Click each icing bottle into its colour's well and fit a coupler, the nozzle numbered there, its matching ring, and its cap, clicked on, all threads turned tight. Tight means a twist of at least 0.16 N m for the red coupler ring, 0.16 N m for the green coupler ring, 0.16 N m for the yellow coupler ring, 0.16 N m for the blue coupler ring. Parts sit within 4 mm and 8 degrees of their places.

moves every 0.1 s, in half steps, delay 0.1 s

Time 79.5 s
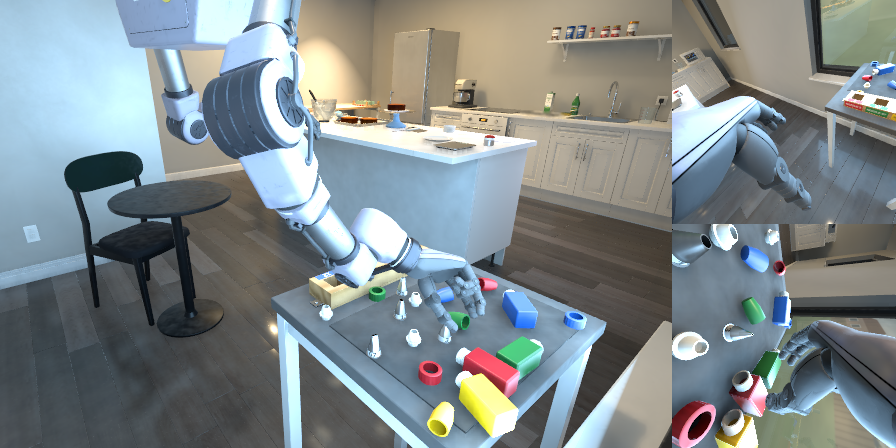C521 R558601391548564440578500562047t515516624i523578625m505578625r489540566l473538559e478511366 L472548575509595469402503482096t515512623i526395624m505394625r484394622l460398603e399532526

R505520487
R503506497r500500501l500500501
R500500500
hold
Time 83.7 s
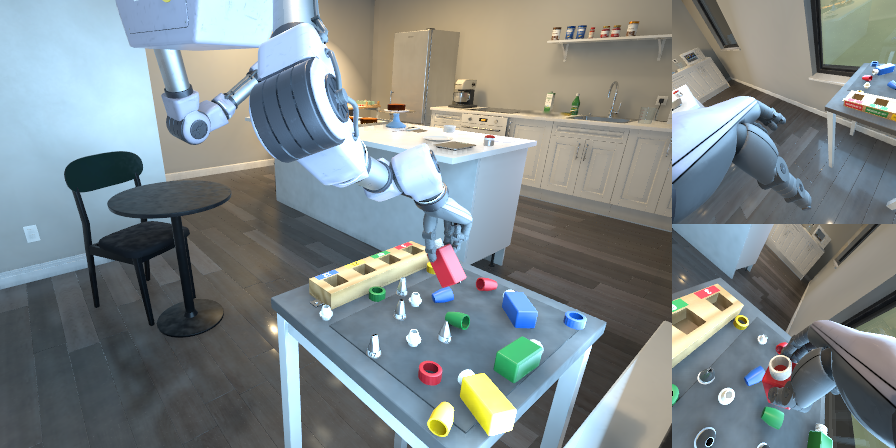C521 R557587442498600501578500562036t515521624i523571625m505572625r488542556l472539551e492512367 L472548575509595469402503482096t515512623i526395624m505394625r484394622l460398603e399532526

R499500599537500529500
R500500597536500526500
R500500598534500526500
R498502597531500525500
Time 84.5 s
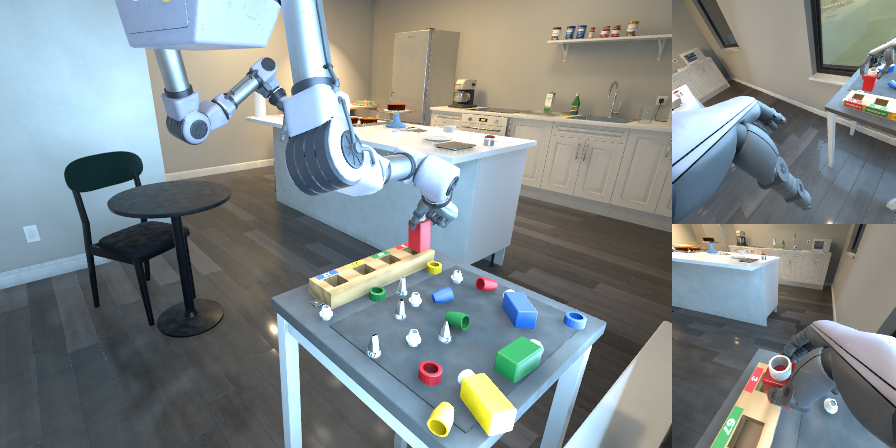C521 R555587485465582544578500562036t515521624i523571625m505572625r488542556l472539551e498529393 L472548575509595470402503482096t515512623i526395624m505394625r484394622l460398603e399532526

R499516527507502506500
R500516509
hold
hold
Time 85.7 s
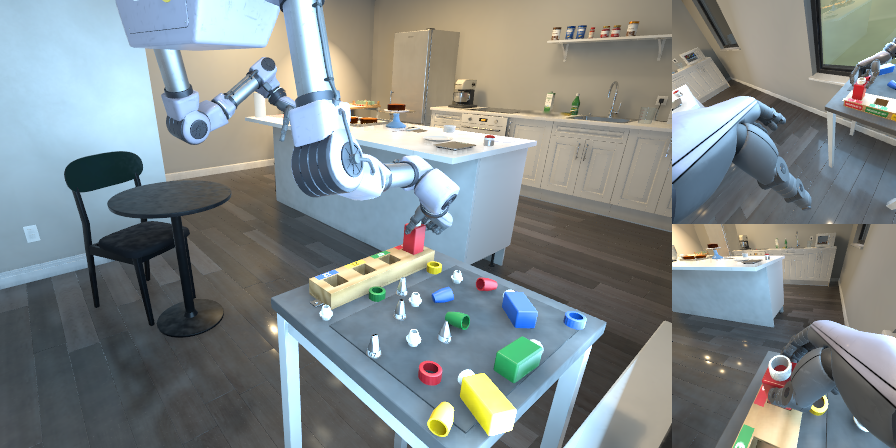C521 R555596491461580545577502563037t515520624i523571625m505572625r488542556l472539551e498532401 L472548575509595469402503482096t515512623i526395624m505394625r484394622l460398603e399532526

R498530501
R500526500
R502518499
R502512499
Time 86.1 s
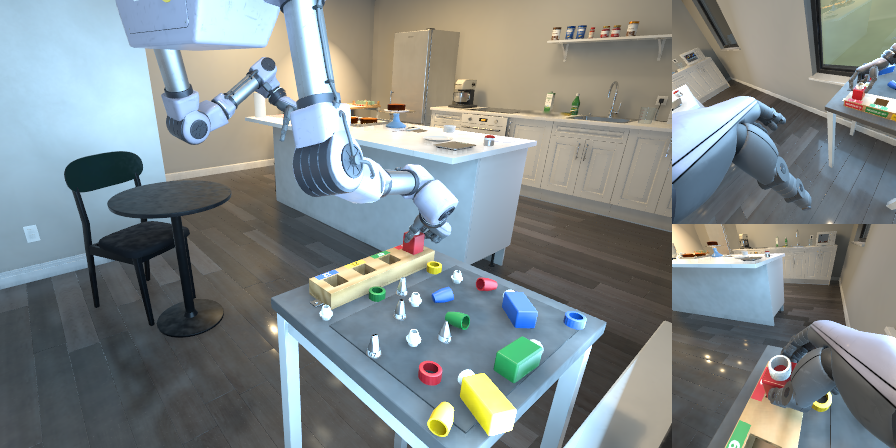C521 R555602491461580545577502563037t515520624i523571625m505572625r488542556l472539551e498533404 L472548575509595469402503482096t515512623i526395624m505394625r484394622l460398603e399532526

R500506500
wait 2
R499502498t502517496i499491498m500492497r500501499l500501500
Rt501506499i500497499m500497499r500501500
Rt500499500i500501500m500501500r500499500l500499500
Rr500499501l500499500
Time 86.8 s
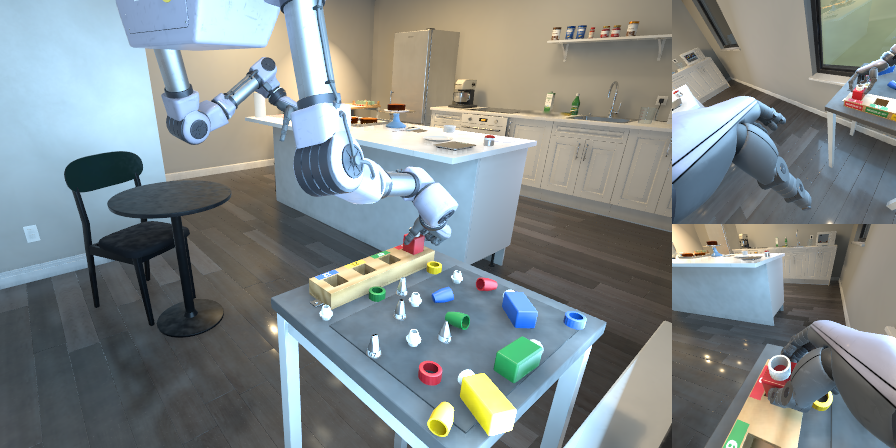C521 R555602491461580545577502563040t515518624i523573625m505573625r488542556l472539551e498533404 L472548575509595469402503482096t515512623i526395624m505394625r484394622l460398603e399532526

Rt500499500i500501500m500501500
Rm500501500
Rt500497500i500503500m500503500
Rt500494500i501507500m500507500r500499502l500499502
Rt500495500m500506500r500499505l500499505
Rr500498506l500500506
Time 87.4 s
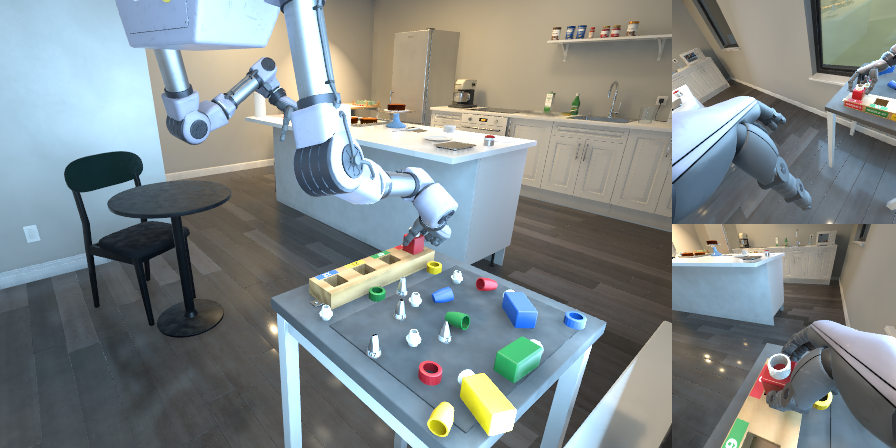C521 R555603491461580545577502563051t515513624i523579625m505580625r488541559l473538553e498533404 L472548575509595469402503482096t515512623i526395624m505394625r484394622l460398603e399532526

Ri500501500r500499506l500499505
Rr500500504l500499504
Rr500500503
Rt500501500
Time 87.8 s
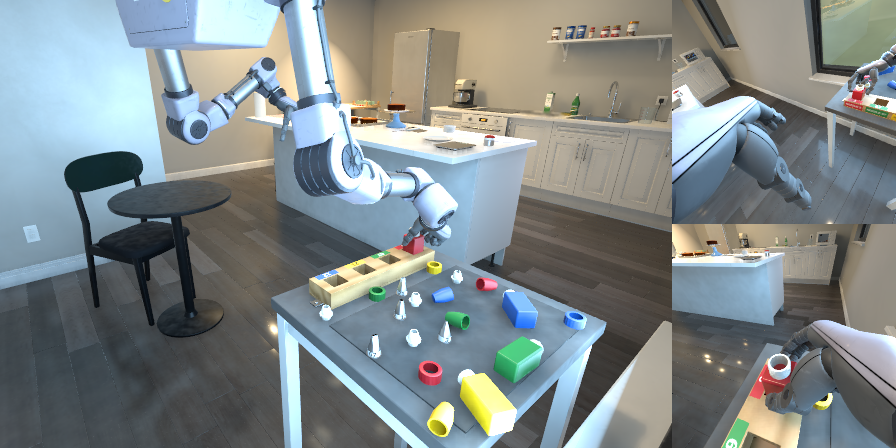C521 R555603491461580545577502563053t515513624i524580625m505581625r489540566l473537559e498533404 L472548575509595469402503482096t515512623i526395624m505394625r484394622l460398603e399532526

hold
R500498500
R502496499
R505482496
R507466490499502498500
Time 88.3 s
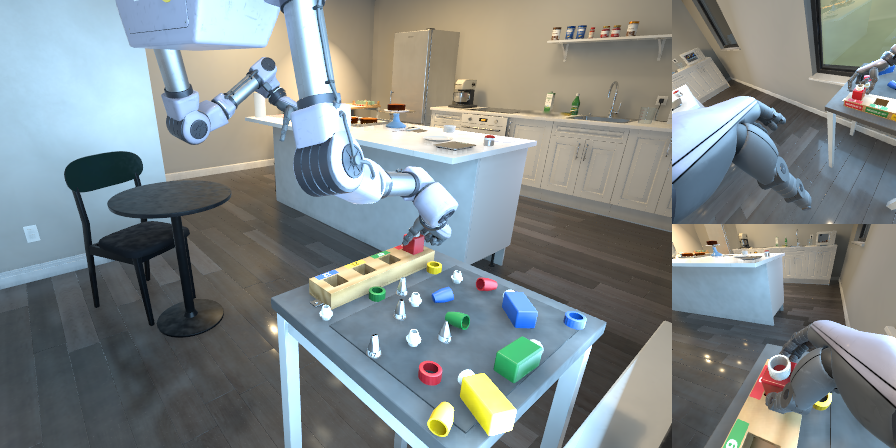C521 R555601490461580545577502563052t515513624i524580625m505581625r489540566l473537559e499532403 L472548575509595469402503482096t515512623i526395624m505394625r484394622l460398603e399532526

R515460480494504496500
R522464470488508492500
R535474456480514485500
R544486441470518478500
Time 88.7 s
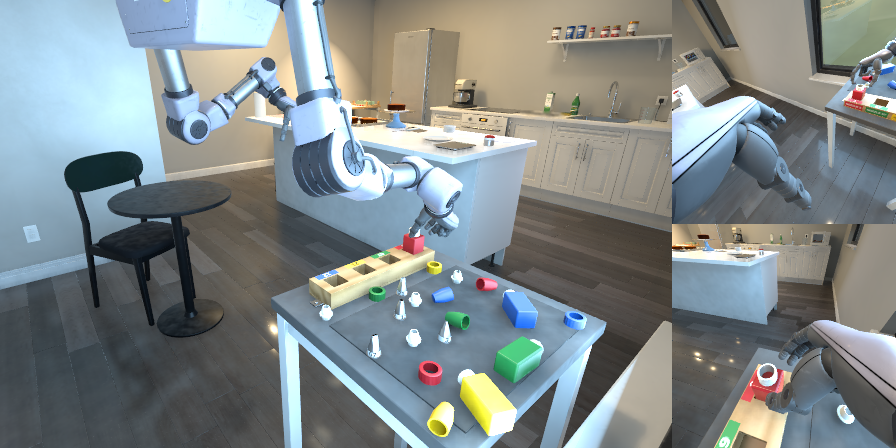C521 R560594484469586540581503558052t515513624i524580625m505581625r489540566l473537559e498530397 L472548575509595469402504482096t515512623i526395624m505394625r484394622l460398603e399532526

R550498431460522474500
R553504432452526471500
R555510432448530471500
R555512432442532473500
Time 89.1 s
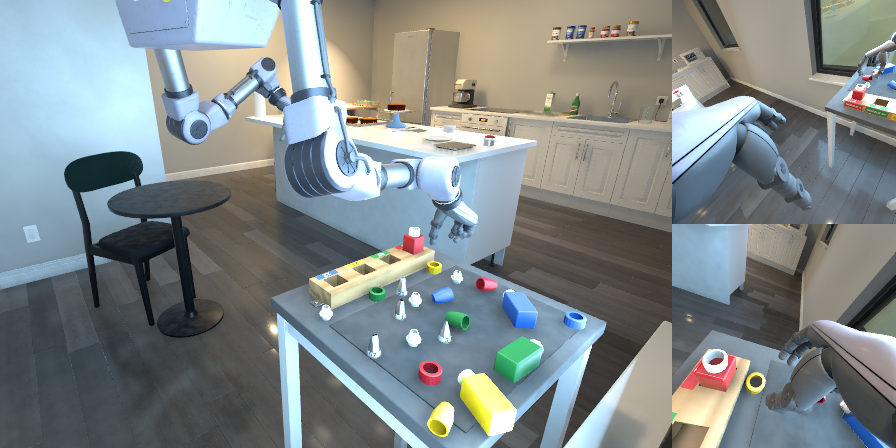C521 R572595468492599513591502542052t515513624i524580625m505581625r489540566l473537559e495531397 L472548575509595469402503482096t515512623i526395624m505394625r484394622l460398603e399532526

R554512434441532476500
R556512435437532478500
R556514435437532482500
R559514432437532487500
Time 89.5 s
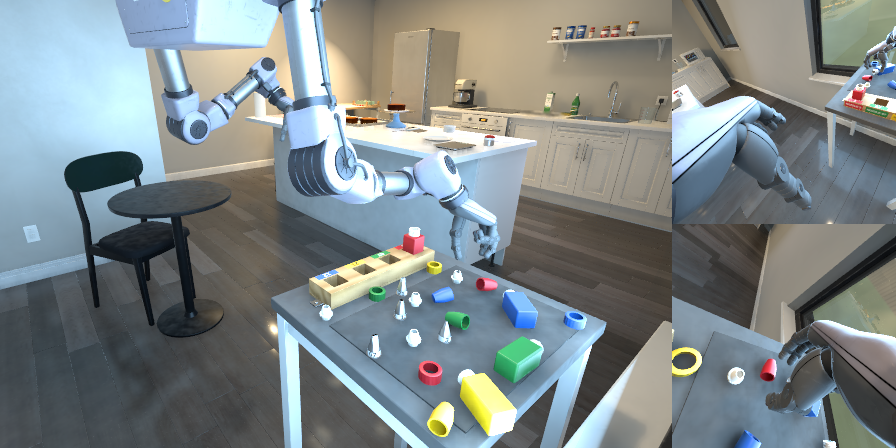C521 R584597453504596471598501519052t515513624i524580625m505581625r489540566l473537559e498534409 L472548575509595469402503482096t515512623i526395624m505394625r484394622l460398603e399532526

R561516431439530492500
R561518431443526495500
R555520438453522497500
R541522451467516500500
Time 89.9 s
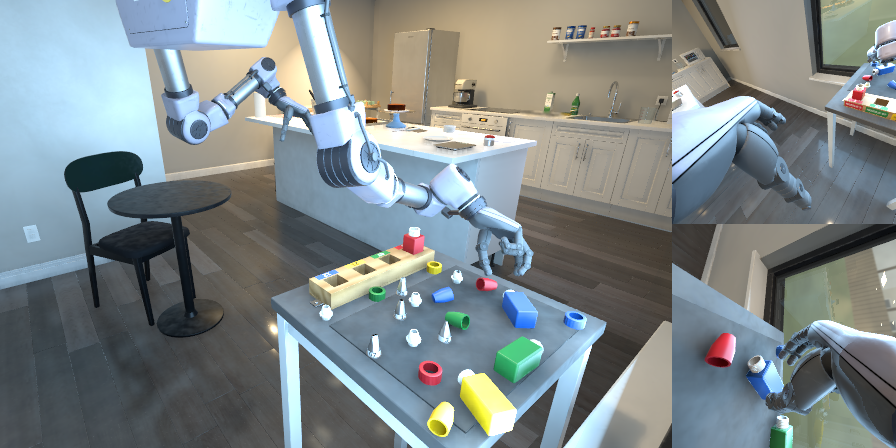C521 R597600437500577437600500499052t515513624i524580625m505581625r489540566l473537559e510533423 L472548575509595470402504482096t515512623i526395624m505394625r484394622l460398603e399532526

R524526470480510500500
R511528486489504500500
hold
R500506500498500501500
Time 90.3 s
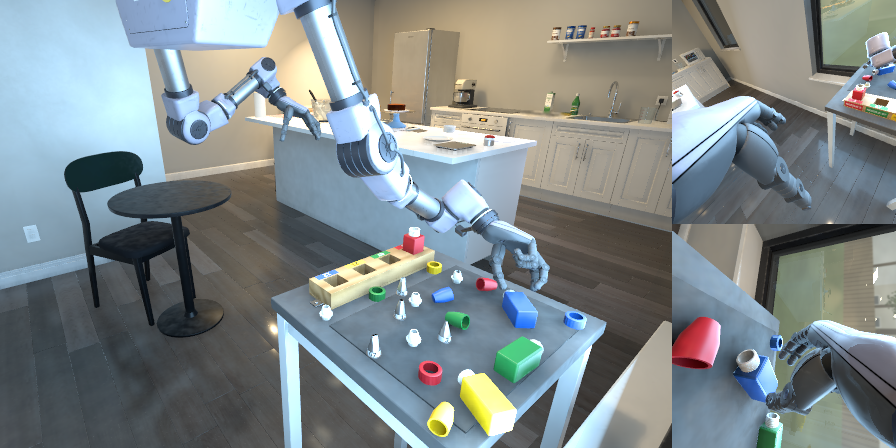C521 R600604433496571429600500495052t515513624i524580625m505581625r489540566l473537559e516531430 L472548575509595469402503482096t515512623i526395624m505394625r484394622l460398603e399532526

hold
hold
R500522500
R500542500
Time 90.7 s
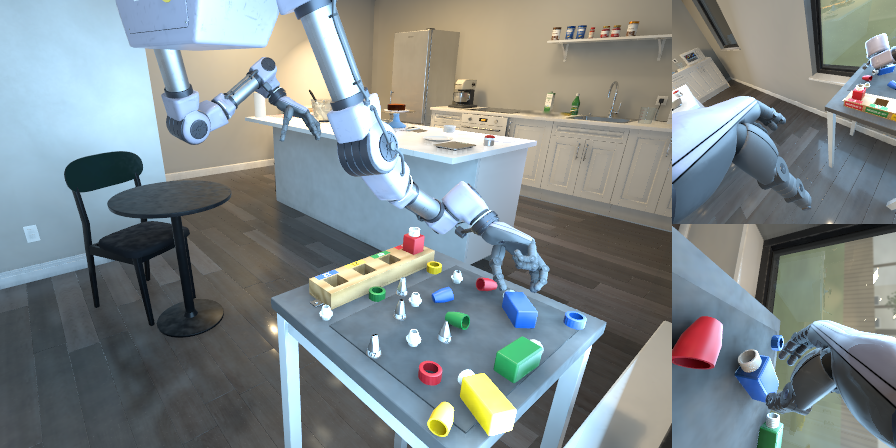C521 R600606433496571429600500494052t515513624i524580625m505581625r489540566l473537559e517531432 L472548575509595469402503482096t515512623i526395624m505394625r484394622l460398603e399532526

R500548500
R500544500
R500528500
R500510500
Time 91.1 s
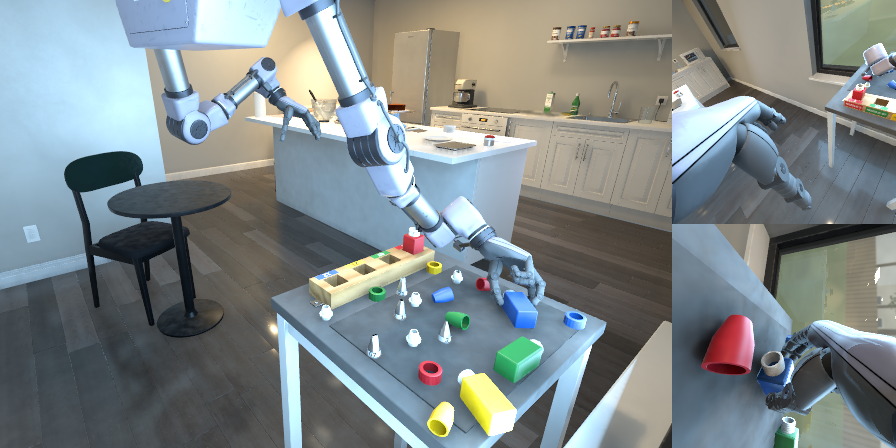C521 R600615433496570429600500494052t515513624i524580625m505581625r489540566l473537559e521528440 L472548575509595469402503482096t515512623i526395624m505394625r484394622l460398603e399532526

hold
hold
Rt500502500i500498500m500498500
Rt500505500i500495500m500495500
R500500500m500495500
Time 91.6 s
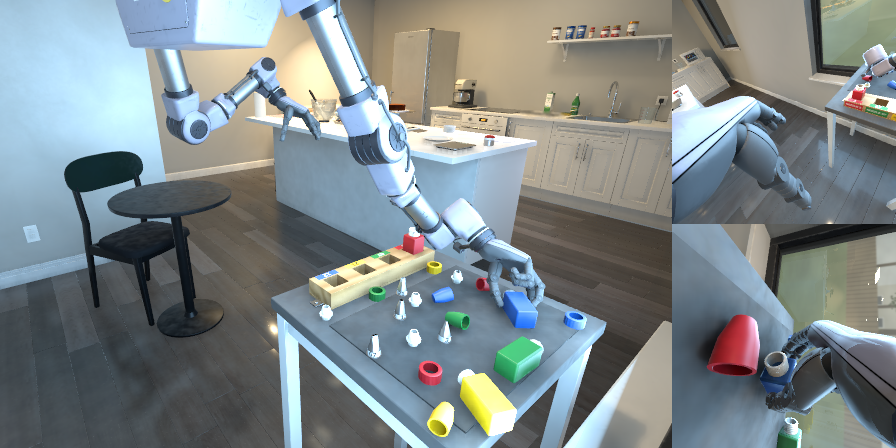C521 R600615433496571429600500494049t515515624i523579625m505579625r489540566l473537559e521528439 L472548575509595469402503482096t515512623i526395624m505394625r484394622l460398603e399532526

Rt500504500i500495500m500495500
Rt500504500i500495500m500495500
Rt500504500i500495500m500495500
Rt500499500i500498500m500495500
Rt500507499i500497500m500497499
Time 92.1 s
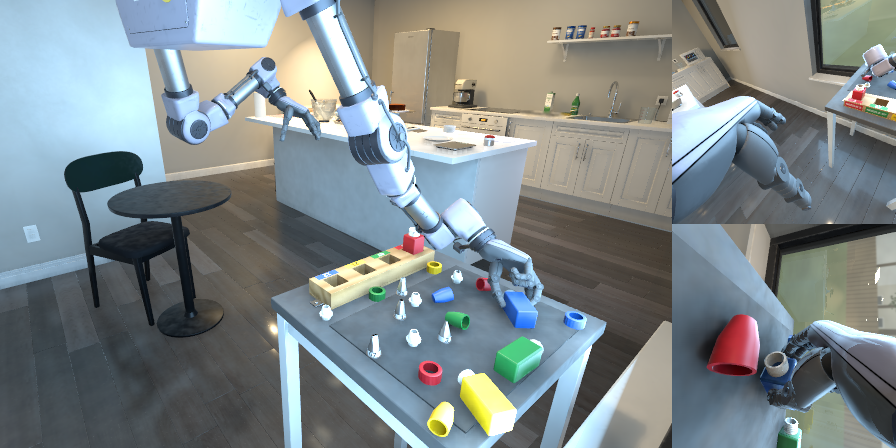C521 R600615433496571429600500495040t515518625i523573626m505573626r489540566l473537559e521528439 L472548575509595469402503482096t515512623i526395624m505394625r484394622l460398603e399532526

Rt501516497i500494499m500494498r500500497l500500498
Rt502524495i499491498m500492497
R500496500t502522495i499490498m500491497r500500497l500500497
R500480500t502522494i499488497m500488496r500500497
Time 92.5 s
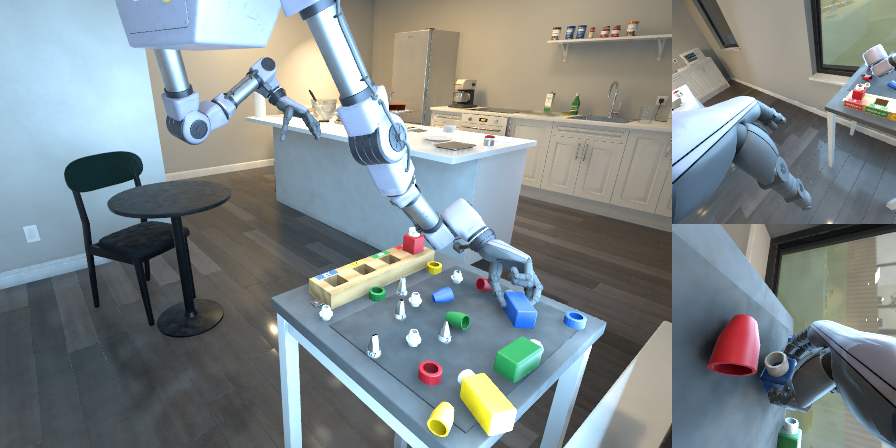C521 R600615433496571429600500494036t515521624i523572626m505572625r489540563l473537557e521528439 L472548575509595469402503482096t515512623i526395624m505394625r484394622l460398603e399532526

R498460501502496499500l500500498
R488448499508488499500r500500497l500500498
R479442498513480501500t501522495r500501497l500500498
R473440499516476502500
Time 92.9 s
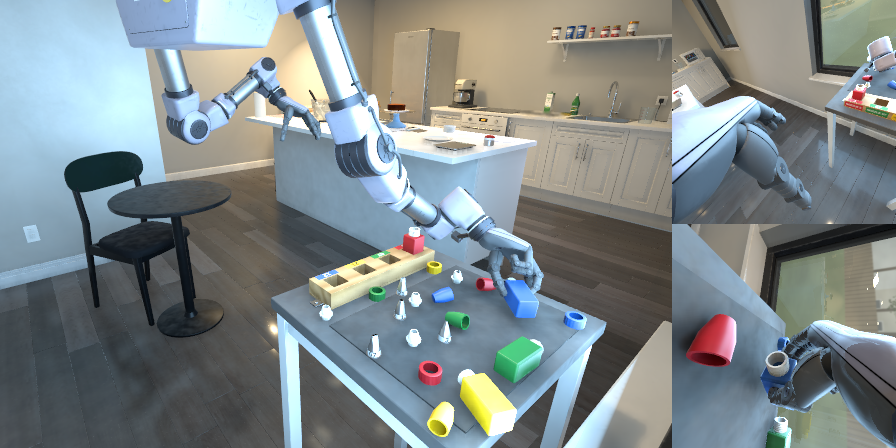C521 R598605433502575433600500503036t515521624i523572625m505572625r489540559l473537555e511533424 L472548575509595469402503482096t515512623i526395624m505394625r484394622l460398603e399532526

R465436505521468502500r500501497l500501498
R452430506528460503500
R433440506533452509500
R420448507536444512500r500501499l500501498
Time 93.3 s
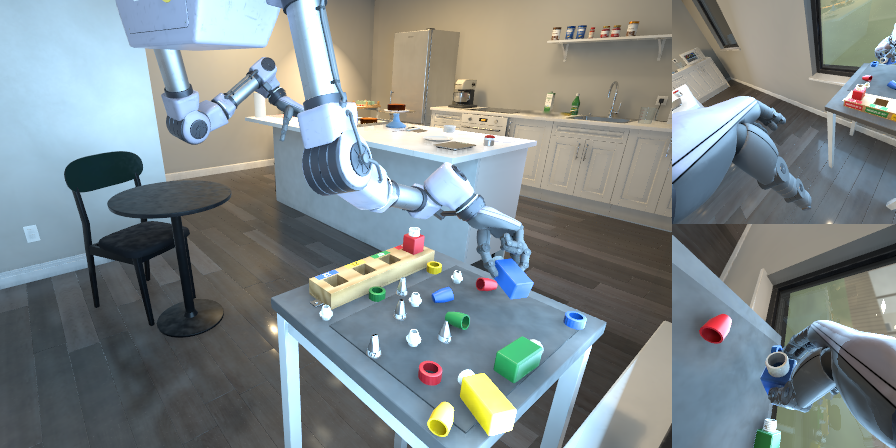C521 R588592434515586451595500530036t515521624i523572625m505572625r488541557l473538553e499531398 L472548575509595469402503482096t515512623i526395624m505394625r484394622l460398603e399532526

R410466510539438518500
R406480511539436524500
R409490512535436530500
R413494511533434534500t503522494r500501500l500501500
